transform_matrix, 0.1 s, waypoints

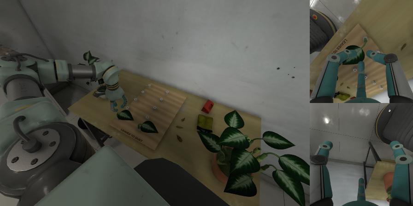R 252 -430 201, 0 0 -100, 17 99 0, 142, tips 0 -82 147, 71 41 147, -71 41 147. L 332 536 145, -1 5 -100, 6 100 5, 28, tips 0 22 146, 19 -10 146, -19 -11 147. Base. Head 40 46. Camera 84 52 700, 53 44 -72, 64 -77 0
right matrix: -0.986 0.165 0.001 0.252 0.165 0.986 0.003 -0.430 -0.001 0.003 -1.000 0.201; gripper: 0.142; thumb: 0.000 -0.082 0.147; index: 0.071 0.041 0.147; middle: -0.071 0.041 0.147
left matrix: -0.998 0.059 -0.010 0.332 0.059 0.997 0.054 0.536 0.014 0.053 -0.998 0.145; gripper: 0.028; thumb: 0.000 0.022 0.146; index: 0.019 -0.010 0.146; middle: -0.019 -0.011 0.147
base: 0.000 0.000 0.000
head: 0.698 0.806

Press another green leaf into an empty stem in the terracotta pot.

right matrix: -0.988 0.157 0.003 0.252 0.157 0.988 0.003 -0.430 -0.002 0.004 -1.000 0.201
left matrix: -0.986 -0.164 -0.008 0.326 -0.164 0.985 0.060 0.564 -0.002 0.061 -0.998 0.120; thumb: 0.000 0.023 0.146; index: 0.019 -0.011 0.146
